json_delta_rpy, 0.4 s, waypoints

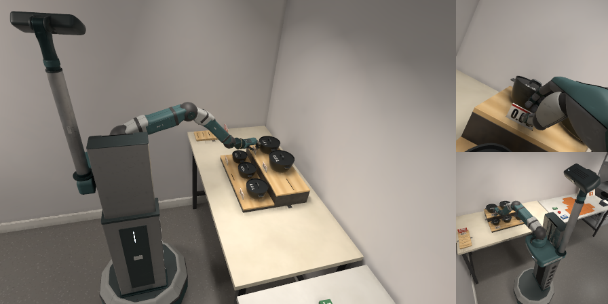R 250 -776 138, 29 -49 -82, -7 -87 49, 13, tips 15 33 124, 22 61 126, 5 61 125. Base. Camera -1151 -130 1151, 78 -26 -57, -27 -96 7

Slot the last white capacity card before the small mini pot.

{"arm": {"position": {"x": 23.4, "y": 52.7, "z": 10.6}, "rotation": {"roll": 7.1, "pitch": -2.7, "yaw": 0.3}, "thumb": {"thumb_x": 0.1, "thumb_y": -0.9, "thumb_z": 0.2}, "index": {"index_x": 0.0, "index_y": -0.1, "index_z": 0.0}, "middle": {"middle_x": 0.0, "middle_y": -0.1, "middle_z": 0.0}}, "base": {"forward": -0.1, "left": 0.0, "turn_left": 0.0}}
